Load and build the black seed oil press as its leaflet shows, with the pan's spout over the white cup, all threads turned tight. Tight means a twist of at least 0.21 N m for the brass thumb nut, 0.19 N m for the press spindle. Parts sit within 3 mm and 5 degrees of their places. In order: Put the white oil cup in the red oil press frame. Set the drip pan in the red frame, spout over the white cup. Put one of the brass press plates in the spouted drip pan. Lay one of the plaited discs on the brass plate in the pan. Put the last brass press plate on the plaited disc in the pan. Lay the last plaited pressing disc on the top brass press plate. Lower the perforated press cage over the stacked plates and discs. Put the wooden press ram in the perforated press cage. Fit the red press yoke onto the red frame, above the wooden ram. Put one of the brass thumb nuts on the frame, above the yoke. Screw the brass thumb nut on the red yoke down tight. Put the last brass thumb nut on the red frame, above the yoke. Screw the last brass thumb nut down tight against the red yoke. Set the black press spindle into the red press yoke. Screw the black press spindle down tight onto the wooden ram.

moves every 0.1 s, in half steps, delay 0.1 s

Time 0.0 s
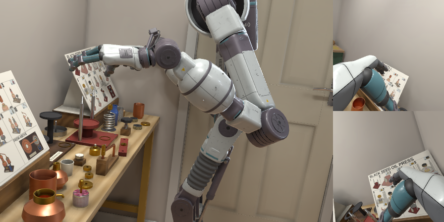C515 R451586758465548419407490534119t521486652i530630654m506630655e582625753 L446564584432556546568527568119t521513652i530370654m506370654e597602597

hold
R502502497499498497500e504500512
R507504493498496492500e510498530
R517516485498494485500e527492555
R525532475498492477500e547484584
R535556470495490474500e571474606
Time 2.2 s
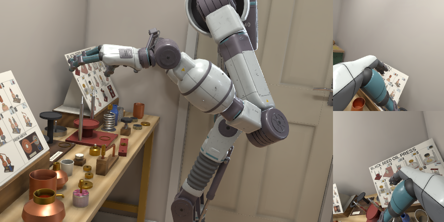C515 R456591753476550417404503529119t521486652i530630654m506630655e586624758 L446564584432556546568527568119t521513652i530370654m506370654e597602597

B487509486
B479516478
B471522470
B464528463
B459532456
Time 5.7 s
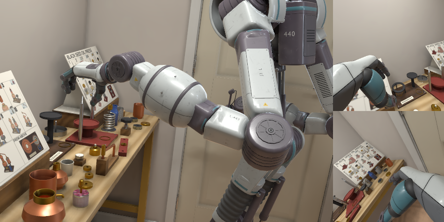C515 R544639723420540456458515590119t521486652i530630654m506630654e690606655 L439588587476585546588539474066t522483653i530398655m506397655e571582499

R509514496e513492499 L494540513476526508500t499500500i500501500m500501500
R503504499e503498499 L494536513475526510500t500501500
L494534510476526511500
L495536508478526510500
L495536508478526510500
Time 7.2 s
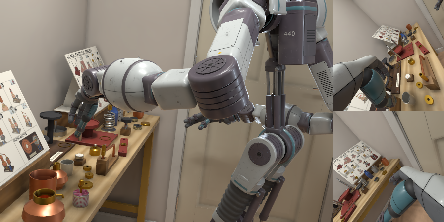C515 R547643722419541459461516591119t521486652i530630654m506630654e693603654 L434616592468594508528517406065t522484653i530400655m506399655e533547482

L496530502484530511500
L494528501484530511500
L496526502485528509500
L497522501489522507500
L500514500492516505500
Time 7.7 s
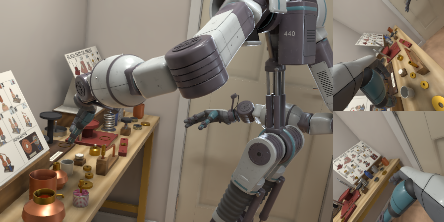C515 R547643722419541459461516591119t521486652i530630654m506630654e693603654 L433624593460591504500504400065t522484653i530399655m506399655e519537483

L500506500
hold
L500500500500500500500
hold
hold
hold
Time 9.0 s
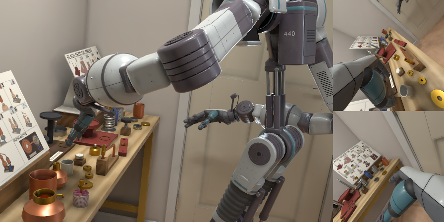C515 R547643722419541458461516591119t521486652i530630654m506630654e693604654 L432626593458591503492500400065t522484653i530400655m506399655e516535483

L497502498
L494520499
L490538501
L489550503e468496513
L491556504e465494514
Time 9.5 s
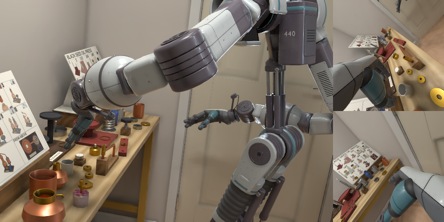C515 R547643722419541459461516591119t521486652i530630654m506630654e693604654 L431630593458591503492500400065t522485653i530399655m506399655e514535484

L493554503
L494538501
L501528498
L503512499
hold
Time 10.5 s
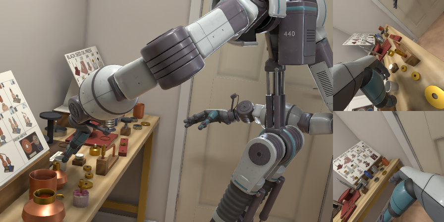C515 R547643722419541458461516591119t521486652i530630654m506630654e693604654 L430642593458591503492500400065t522485653i530399655m506399655e507535488

L500526500
L500534500
L500538500
L500536500
L502538497
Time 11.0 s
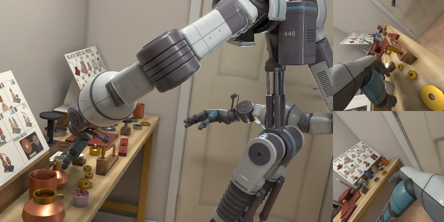C515 R547643722419541459461516591119t521486652i530630654m506630654e693604654 L429648594457590504492501400064t522485653i530399655m505401653e505537489

L501540494t500498500i500502500
Lt500495500i500505500
hold
L494532487493500493500t500495500i500505500m502498504
Lt500496500i500506500m502498503
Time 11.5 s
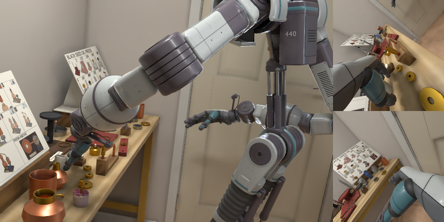C515 R548643722419541458461516591119t521486652i530630654m506630654e693603654 L431651594456590506492503400059t522480653i530404655m505397653e505539490

Lt500496500i500506500
Lt500496500i500506500
Li500506500
Lt500497500i500506500
L501502498t499497500i500506500
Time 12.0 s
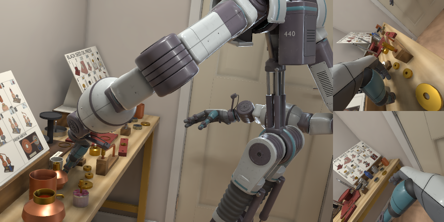C515 R547643722419541459461516591119t521486652i530630654m506630654e693604654 L430653593458591504492500400050t522475653i530413655m506396654e504540491

Lt499497500i500506500
Lt500496500i500506500
Lt500496500i500507500
Lt500496500i500507500
Lt500496500i500507500
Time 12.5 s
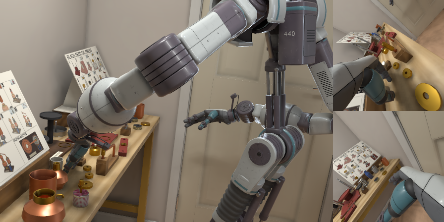C515 R547643722419541459461516591119t521486652i530630654m506630654e693604654 L430653593458591504492500400041t521470653i530423655m506396654e504540491

Lt500496500i500507500
Lt500496500i500507500
Lt500496499i500507499
L500500500t500496500i500506499
hold
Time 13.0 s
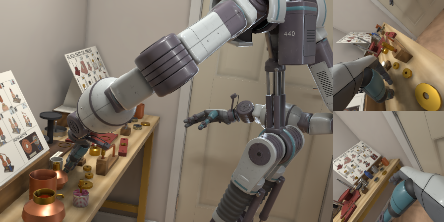C515 R547643722419541459461516591119t521486652i530630654m506630654e693604654 L430653593458591504492500400029t522464653i530433655m506396654e504540491

Lt500498500
Lt500496500
hold
Lt500496500
Lt499496500
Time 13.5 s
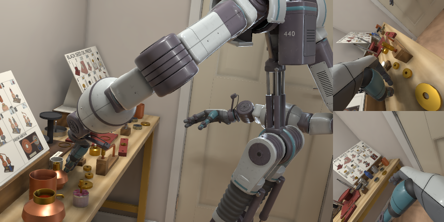C515 R547643722419541459461516591119t521486652i530630654m506630654e693604654 L430653593458591504492500400023t522460653i530436654m506396654e504540491

Lt499496500
Lt500496500
Lt500496500
Lt500496500
Lt500496500
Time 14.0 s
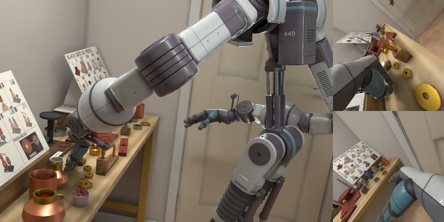C515 R547643722419541459461516591119t521486652i530630654m506630654e693604654 L430653593458591504492500400018t521454653i530436654m506396654e504540491

Lt500496500
Lt500496500
Lt500497498i500503499m500502500
Lt500499499i500501500m500501500
Lt500497500m500504500
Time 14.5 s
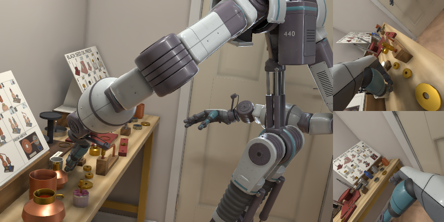C515 R547643722419541459461516591119t521486652i530630654m506630654e693604654 L430653593458591504492500400015t521451653i530435655m506397654e504540491

Lt500497500m500505500
hold
Lm500505500
Lm500505500
Lm500505500
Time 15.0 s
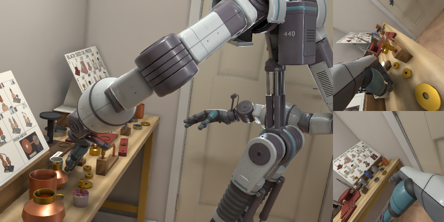C515 R547643722419541458461516591119t521486652i530630654m506630654e693604654 L430653593458591504492500400011t521450654i530435655m506403654e504540491

Lm500505500
Lm500505500
Lm500505500
Lm500505500
Lm500505500
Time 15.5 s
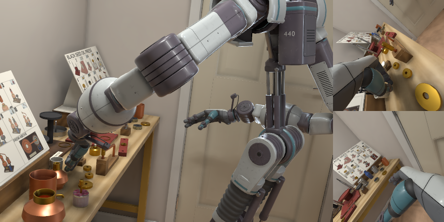C515 R547643722419541458461516591119t521486652i530630654m506630654e693604654 L430653593458591504492500400007t521450654i530435655m506411654e504540491

Lm500505500
Lm500505500
Lm500505500
Lm500505500
Lm500505500
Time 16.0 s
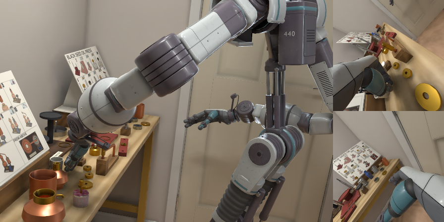C515 R547643722419541458461516591119t521486652i530630654m506630654e693604654 L430653593458591504492500400003t521450654i530435655m506419654e504540491

Lm500505500
Lm500505500
Lm500505500
Lt500503500i500494501m500506500
Lt500507500i500493500m500501500
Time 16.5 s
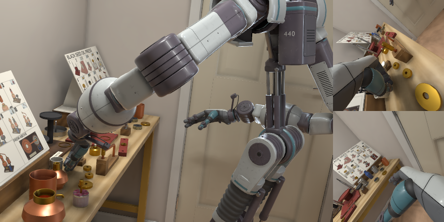C515 R547643722419541458461516591119t521486652i530630654m506630654e693604654 L430653593458591504492500400000t521450654i530434655m506427654e504540491

Lt500510500i500496498m500496500
Lt500511500i500490499m500491500
Lt500512500i500487500m500489500
Lt500512500i500485501m500489500
Lt500512500i500487500m500489500
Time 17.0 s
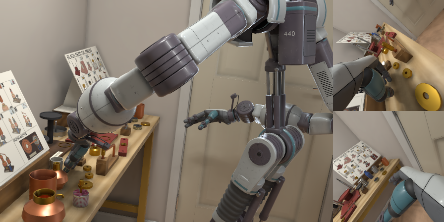C515 R547643722419541458461516591119t521486652i530630654m506630654e693604654 L430653593458591504492500400025t521465654i530420655m506419654e504540491

Lt501511500i500489500m500489500
Lt501511500i500489500m500489500
Lt500511500i500489500m500489500
hold
hold
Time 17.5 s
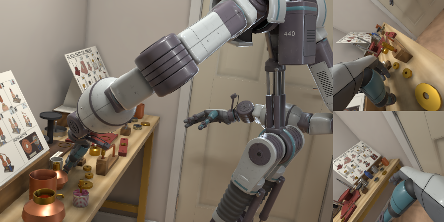C515 R547643722419541458461516591119t521486652i530630654m506630654e693604654 L430653593458591504492500400060t521482654i530402655m506401654e504540491

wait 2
L500498500
L500488500
L500476500e493476496
L500462500
L500452500
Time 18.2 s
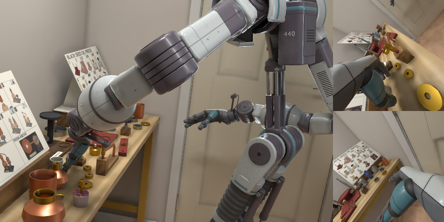C515 R547643722419541458461516591119t521486652i530630654m506630654e693604654 L430651593458591504492501400064t521484654i530399655m506399654e504538490

L498456499
L499470497
L498484499
hold
hold
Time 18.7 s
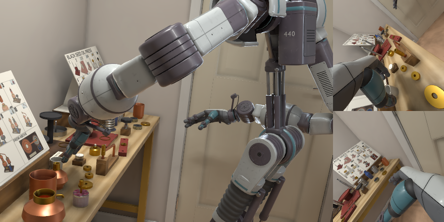C515 R547643722419541458461516591119t521486652i530630654m506630654e693604654 L429641593458591504492501400065t521484654i530399655m506399654e506534488

hold
hold
L500488500
L492478502
L472472511498500496500e469478511
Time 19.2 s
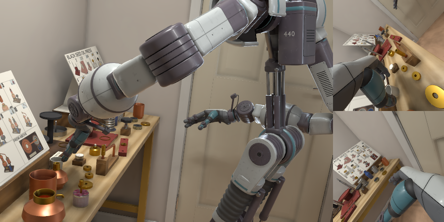C515 R547643722419541458461516591119t521486652i530630654m506630654e693604654 L429640593458591504492500400065t521484654i530399655m506399654e506534487

L453476515497500493500e443466523
L453496515499500497500e446474525
L469522509501500503500
L482524506
L497524501501500503500
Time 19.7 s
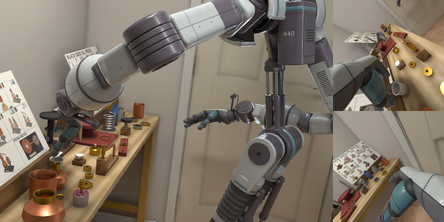C515 R547643722419541459461516591119t521486652i530630654m506630654e693604654 L420639596459591503492500400065t521484654i530399655m506399654e496528492

L501514498
hold
L500502500
hold
hold
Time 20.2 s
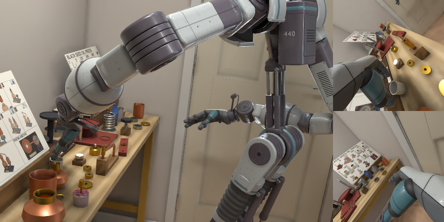C515 R547643722419541459461516591119t521486652i530630654m506630654e693604654 L420642596458591503492500400065t521484654i530399655m506399654e494529493

hold
L502506501
L502516501
L499526502e493510507
L497534501
L497536501
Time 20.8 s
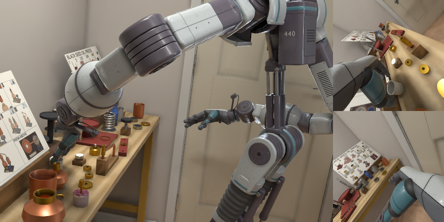C515 R547643722419541459461516591119t521486652i530630654m506630654e693604654 L420645596458591503492500400065t521484654i530399655m506399654e493530494

L502538501
L499528502
L499520502
L499510502
hold
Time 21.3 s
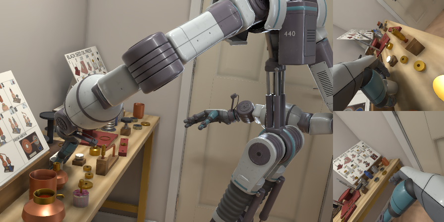C515 R547643722419541459461516591119t521486652i530630654m506630654e693604654 L419653597458591503492500400065t521484654i530399655m506399654e496540496

hold
Lt500496500i500502500m500502500
Lt500492500i500505500m500505500
hold
Li500505500m500505500
Lt500496500i500505500m500505500
Li500505500m500505500
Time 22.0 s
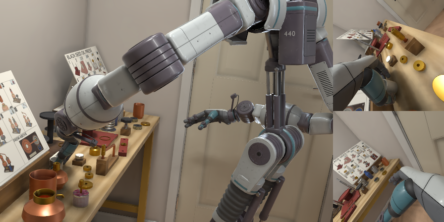C515 R547643722419541458461516591119t521486652i530630654m506630654e693604654 L419653597458591503492500400052t521477654i530404655m506404654e496541496

Lt500496500i500505500m500505500
Lt500496500i500505500m500505500
Lt500495500i500505500m500505500
Lt500495500i500505500m500505500
Lt500500499i500505500m499500500
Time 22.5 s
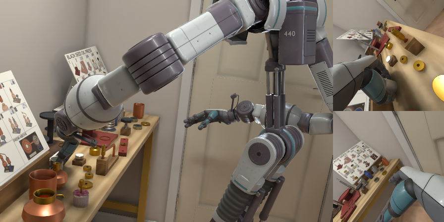C515 R547643722419541458461516591119t521486652i530630654m506630654e693604654 L419653597458591503492500400040t521472654i530412655m506412654e496541496

Lt500499499i500501500m500501500
Lt500494498i500502499m500502499
Lt501488498i500504499m500504499
Lt501490499m500503499
hold
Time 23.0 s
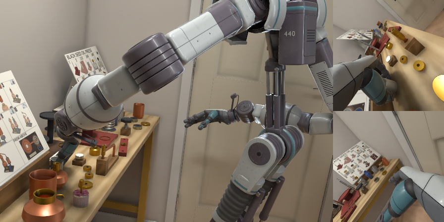C515 R547643722419541458461516591119t521486652i530630654m506630654e693604654 L419653597458591503492500400037t521471653i530415654m506413654e496541496

Li500505499
hold
hold
L500488500
L502476504
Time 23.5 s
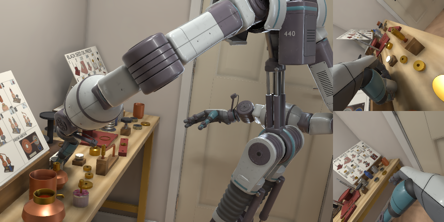C515 R547643722419541458461516591119t521486652i530630654m506630654e693604654 L419653597458591503492500400036t522470653i530414655m505413655e496541496

L511462524
L521454549
L530454573500506500500
L537464592500512500500t500492498
L540474603501516498500
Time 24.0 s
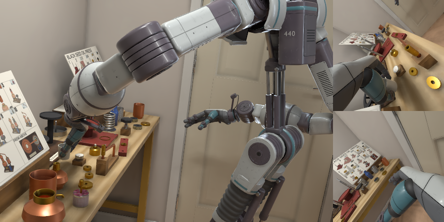C515 R547643722419541458461516591119t521486652i530630654m506630654e693604654 L424643608458591504489500401036t522470653i530414655m505413655e492535496

L540480605501518498500t500491498m500504499
L539484607501520498500t500490498i500506499
L539486607501522498500t500489498i500507499m501505499
L536488608501524498500t500488498
L536492608500524500500i500507498e488584568
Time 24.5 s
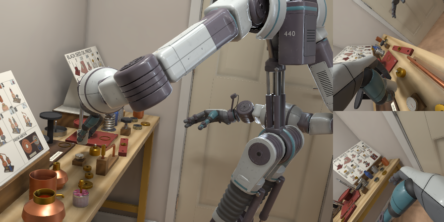C515 R547643722419541459461516591119t521486652i530630654m506630654e693604654 L435638637460591511472500404036t521470653i530415655m506413655e491555506

L536496608500522500500
L535498607503522499500
L532498607502520501500
L532502607502520501500
L531508605502518501500
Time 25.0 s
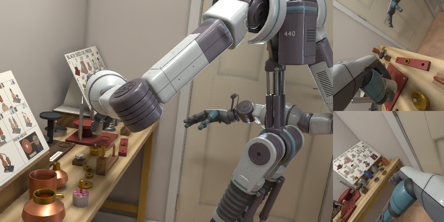C515 R547643722419541459461516591119t521486652i530630654m506630654e693604654 L444638666463591519453500412036t521470653i530415654m506413655e487575527

L527514597502516501500
L522524575500512500500
L514532549500508500500
L505532522t502488498
L501528506
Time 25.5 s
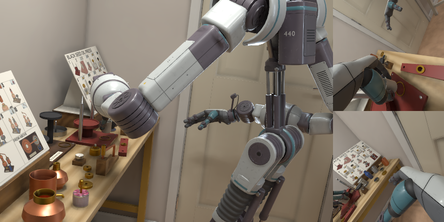C515 R547643722419541459461516591119t521486652i530630654m506630654e693604654 L450644686465591524443500418036t521470653i530415654m506413655e484587547

L501516498t502490498i499505499
L501506498t501492498i499504499m500504498
hold
Lm500503499
hold
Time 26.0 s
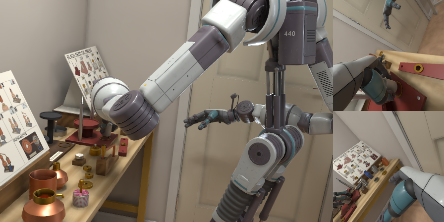C515 R547643722419541459461516591119t521486652i530630654m506630654e693604654 L450647686465591524443500418036t522470653i530415654m506413654e485588548

hold
L497502493
L495504490
L496508491
L498512496
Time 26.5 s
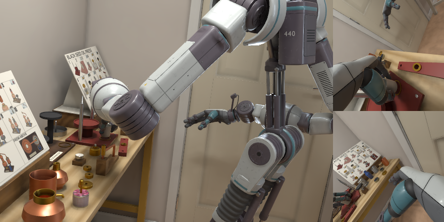C515 R547643722419541458461516591119t521486652i530630654m506630654e693604654 L449647685465591524443500418036t522470653i530415654m506413654e485588547

L498516499
L500514500
hold
hold
L500500500
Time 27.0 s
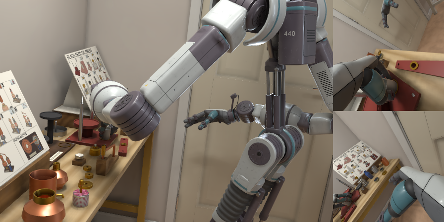C515 R547643722419541458461516591119t521486652i530630654m506630654e693604654 L449650685465591524443500418036t522470653i530415654m506413654e486589547

hold
hold
Lt499494499i500504499m500503499
Lt500498500i500501500m500501500
Lt500501500i500499500m500499500
hold
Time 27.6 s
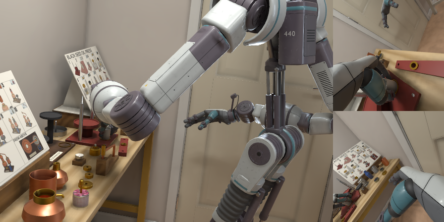C515 R547643722419541458461516591119t521486652i530630654m506630654e693604654 L449650685465591524443500418037t522470653i530415654m506413654e486589547

Lt500501500i500499500m500499500
Li500499500m500499500
Lt500503500i500497500m500497500
Lt500507500i500493500m500494500
Lt500507500i500493500m500494500
Li500494500
Lm500498500
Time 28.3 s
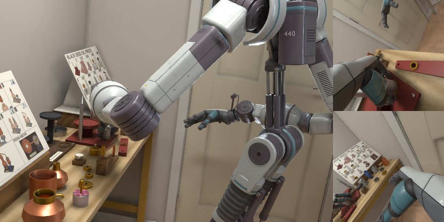C515 R547643722419541458461516591119t521486652i530630654m506630654e693604654 L449650685465591524443500418052t522478653i530406654m506405655e486589547

Li500499500
L500498500
L500492500
L500484500
L500472500
L500462500e496496495
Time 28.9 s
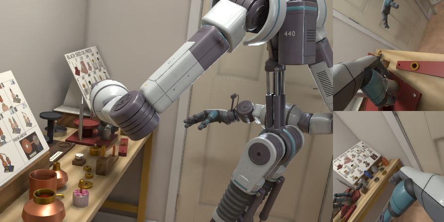C515 R547643722419541458461516591119t521486652i530630654m506630654e693604654 L449649685465591524443500418055t522479653i530404654m506404655e486588547

L500466500
L500478500500500500500
L498488499
hold
hold
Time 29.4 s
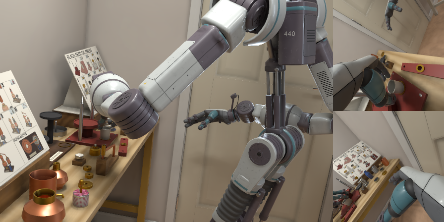C515 R547643722419541459461516591119t521486652i530630654m506630654e693604654 L449641685465591524443500418055t522479653i530404654m506404655e485587546

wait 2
Lt499504500i499495501m500505498
Lt499514502i497484502m501524485
Lt499526501i494477501m501534465
Lt500527498i493473497m502534449
Lt501520496m501517456
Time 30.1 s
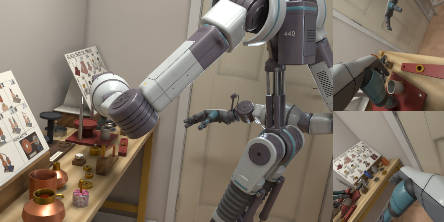C515 R547643722419541458461516591119t521486652i530630654m506630654e693604654 L449642685465591524443500418065t521493655i527389657m507428638e485587546

Lt501510497i497490497m500506476
Lm501502492
Lt501502500m501501496
Lt500501500
Lm500499498
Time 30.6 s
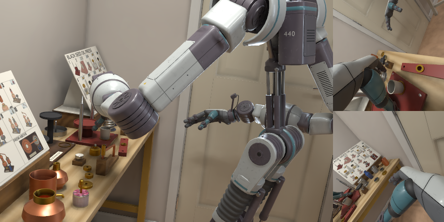C515 R547643722419541458461516591119t521486652i530630654m506630654e693604654 L449642684465591524443500418085t522513652i522370653m508446595e485587546

hold
hold
L500488500t500497501i500509502
L499474502t500494501i500513502
L496452502500498500500t500491501i500514501
L496436502501494498500t500490500i500512500
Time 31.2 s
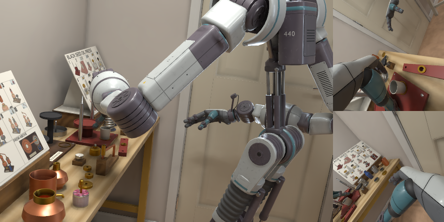C515 R547643722419541459461516591119t521486652i530630654m506630654e693604654 L449638685465591524443500418076t522509653i522381655m508445593e484586546

L492422505503484492500t499490500i500511500
L489420507506474487500t499489500i499511498
L479424511508468486500t499489500i500511492
L476434511512466489500t500490499i502510486
L473444514513466491500t501490494i503509483
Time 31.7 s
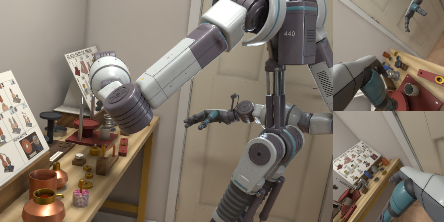C515 R547643722419541458461516591119t521486652i530630654m506630654e693604654 L445618686468592522462508408049t521493653i522401649m508445593e481583545

L467450515514466492500t502489486i503508488
L459458517515466495500t503489482i502509495
L454470516513466494500t501491486i501510499
L452480517513466494500t500492493i500505500
L447488514513466494500t500491498i501504500
